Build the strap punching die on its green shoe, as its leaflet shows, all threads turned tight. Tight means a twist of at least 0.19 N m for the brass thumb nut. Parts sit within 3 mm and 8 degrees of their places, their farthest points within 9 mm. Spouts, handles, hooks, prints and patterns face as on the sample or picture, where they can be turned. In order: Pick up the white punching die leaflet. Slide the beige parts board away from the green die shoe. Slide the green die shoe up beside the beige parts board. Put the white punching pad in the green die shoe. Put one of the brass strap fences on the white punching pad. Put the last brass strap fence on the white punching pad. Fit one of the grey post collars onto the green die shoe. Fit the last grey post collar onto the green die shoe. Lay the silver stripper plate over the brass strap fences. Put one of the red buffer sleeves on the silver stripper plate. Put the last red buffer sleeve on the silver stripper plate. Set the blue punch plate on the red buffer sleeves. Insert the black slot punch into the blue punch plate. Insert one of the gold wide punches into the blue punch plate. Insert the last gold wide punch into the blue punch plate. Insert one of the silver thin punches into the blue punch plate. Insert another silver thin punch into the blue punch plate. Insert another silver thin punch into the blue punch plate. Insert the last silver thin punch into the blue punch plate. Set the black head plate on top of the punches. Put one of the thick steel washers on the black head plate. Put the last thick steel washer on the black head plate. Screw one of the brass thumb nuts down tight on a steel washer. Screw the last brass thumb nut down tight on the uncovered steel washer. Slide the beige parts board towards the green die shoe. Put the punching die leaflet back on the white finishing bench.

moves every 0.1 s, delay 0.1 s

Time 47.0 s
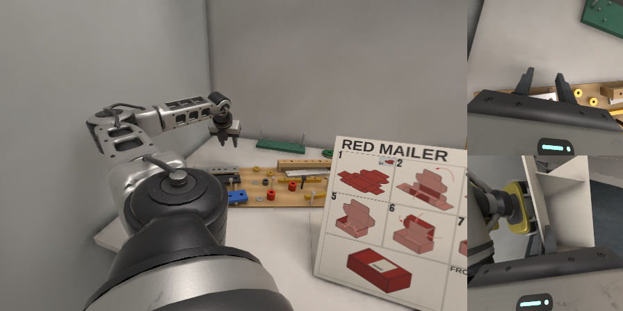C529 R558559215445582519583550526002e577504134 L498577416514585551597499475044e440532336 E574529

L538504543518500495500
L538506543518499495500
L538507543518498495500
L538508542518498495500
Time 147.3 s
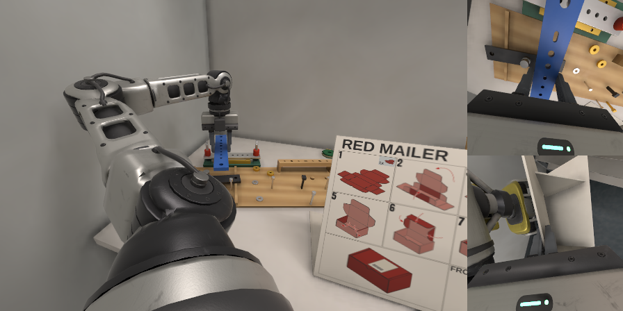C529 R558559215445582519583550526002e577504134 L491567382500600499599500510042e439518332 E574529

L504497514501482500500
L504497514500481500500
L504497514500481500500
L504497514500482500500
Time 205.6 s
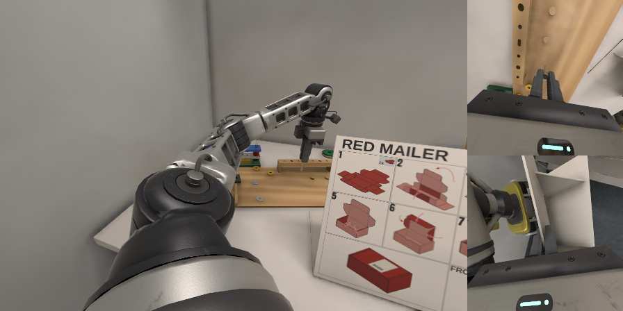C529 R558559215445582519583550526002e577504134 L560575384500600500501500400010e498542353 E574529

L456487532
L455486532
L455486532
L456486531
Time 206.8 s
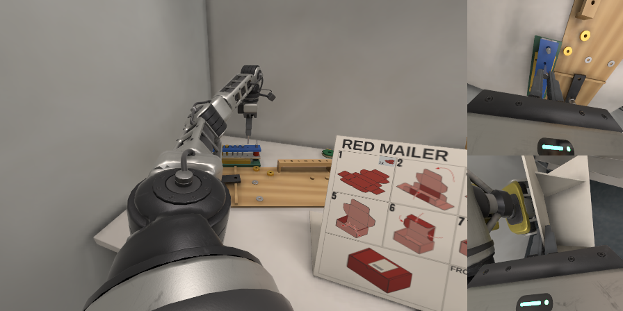C529 R558559215445582519583550526002e577504134 L515565415500600500501500400010e484534354 E574529

hold
hold
L500506500500499500500
L500512501
L499513501
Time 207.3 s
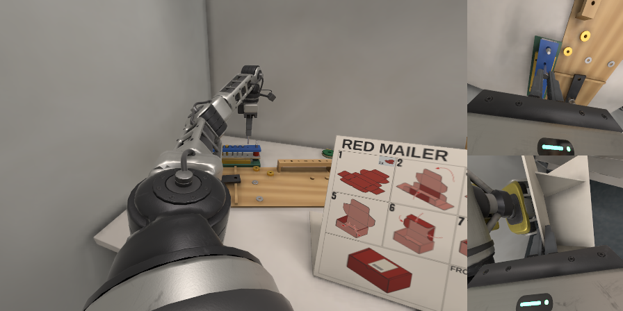C529 R558559215445582519583550526002e577504134 L516566415500600500501500400010e484535354 E574529

L500510500
L500511500
L500514500
L500517500
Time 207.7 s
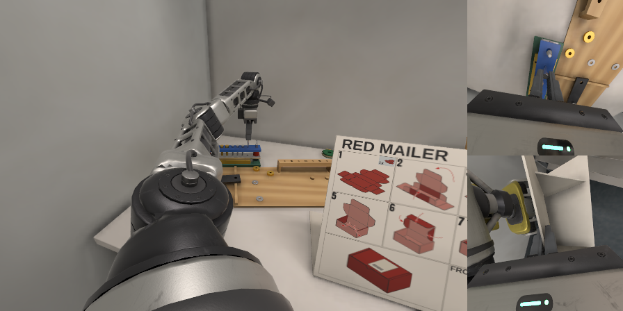C529 R558559215445582519583550526002e577504134 L516571415500600500502500400010e482536354 E574529

L500517500
L500514500
L500511500
L499506500
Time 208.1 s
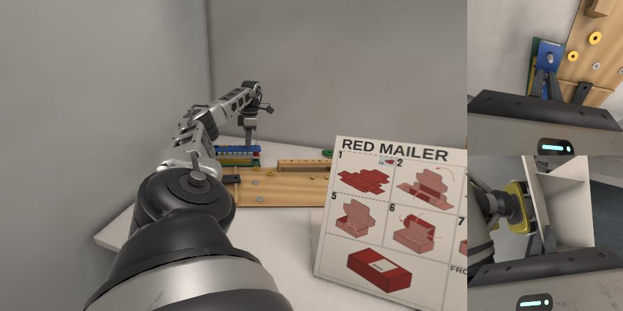C529 R558559215445582519583550526002e577504134 L516578415500600500502500400010e480537354 E574529

hold
hold
hold
L500500500500500501514
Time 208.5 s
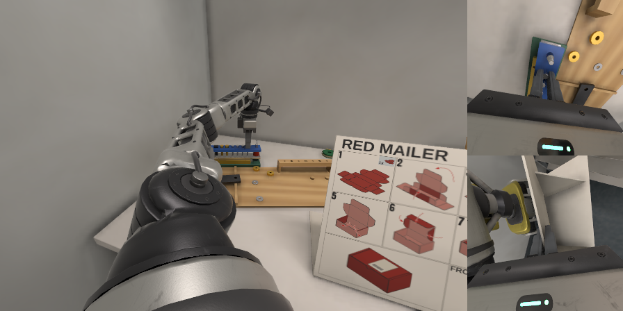C529 R558559215445582519583550526002e577504134 L515579415500600500502500400010e479537354 E574529

hold
hold
hold
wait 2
L500487500
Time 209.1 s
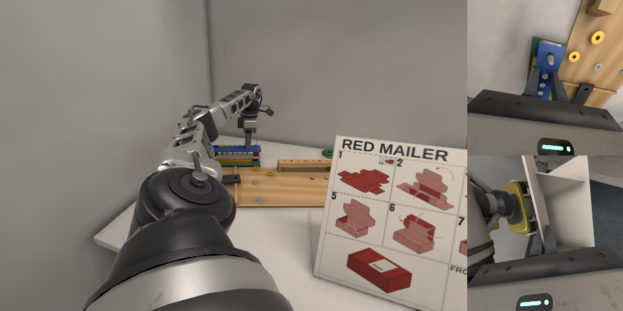C529 R558559215445582519583550526002e577504134 L515579415499600500502500400024e479537354 E574529

L498474498
L487471488500499500500
L476477477500498500535
L467488469500498500500
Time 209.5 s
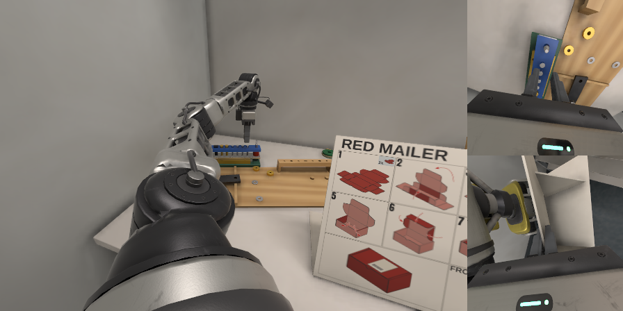C529 R558559215445581519583550526002e577504134 L512570411499600500503500400027e477535353 E574529

L465498465499498500500e441476478
L464505463499497500500e445479473
L464507463499497499500
L464508463499497499500
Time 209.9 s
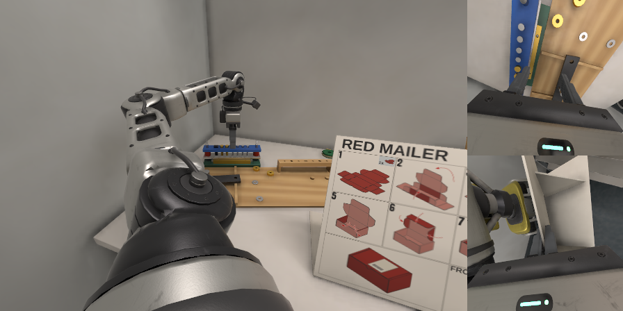C529 R558559215445581519583550526002e577504134 L498569397499600501506501400059e453526345 E574529

L464509463499497500500
L465514465499497500500
L468519468e469500468
L476529476499499500500
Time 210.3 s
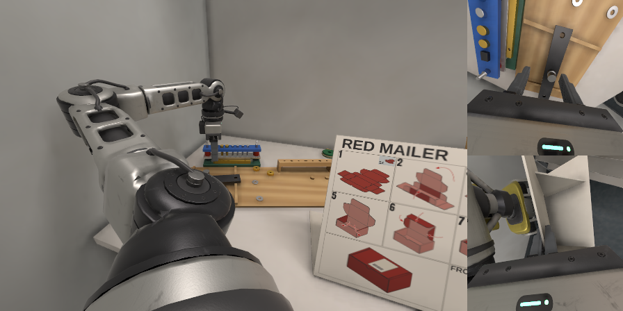C529 R558558215445582519583550526002e577504134 L483574381500600501510501401059e436520330 E574529

L485537485499499500500
L492534493
L497525497
L499513499
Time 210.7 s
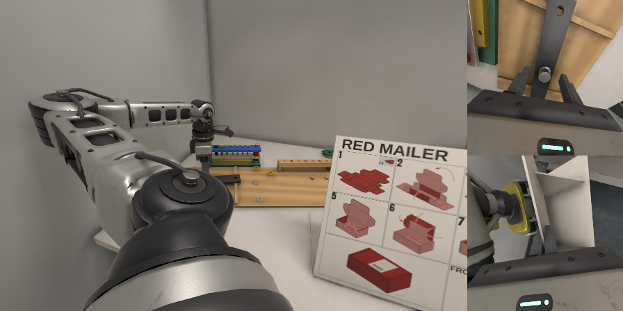C529 R558559215445582519583550526002e577504134 L477588375500600500511500401059e430522323 E574529

hold
hold
hold
L500507501
L499513502500501500500
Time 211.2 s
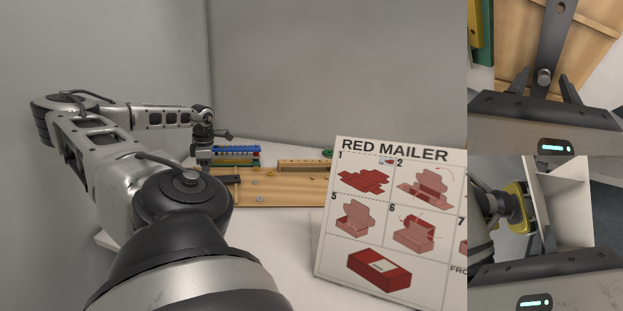C529 R558559215445582519583550526002e577504134 L477590375500600500511500401059e430523323 E574529

L499514501e500507502
L500511500e499505500
L500506500
L500502500500500500500
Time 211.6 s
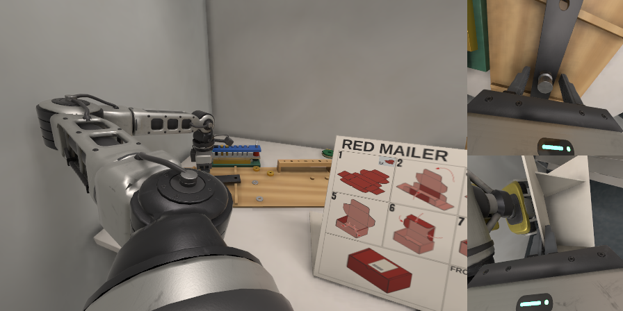C529 R558559215445582519583550526002e577504134 L477595376500600500510500401059e430524324 E574529

L500500500
L500500500500500500460
L500500500500500500460
L500500500500500500460
